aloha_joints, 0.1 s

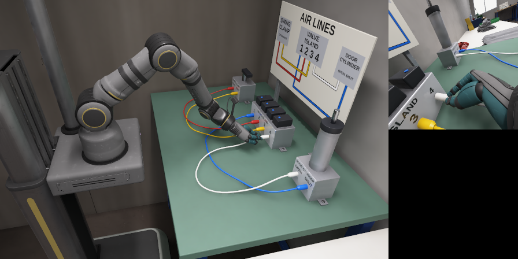R joints -1 48 14 105 63 -55 47, 609 -1 43, 89 7 -45, -1 -98 -17, 0, tips 10 32 105, 14 45 106, 5 36 59. Torso joints 576. Base. Camera 198 -746 655, 17 80 -58, 98 -21 0
[-0.021, 0.834, 0.245, 1.836, 1.106, -0.953, 0.829, 0.00, 0.010, 0.032, 0.105, 0.014, 0.045, 0.106, 0.005, 0.036, 0.059, 0.576, 0.000, 0.000, 0.000]

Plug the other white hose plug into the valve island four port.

[-0.022, 0.855, 0.242, 1.791, 1.110, -0.944, 0.809, 0.00, 0.013, 0.041, 0.102, 0.016, 0.033, 0.102, 0.005, 0.036, 0.059, 0.576, 0.000, 0.000, 0.000]
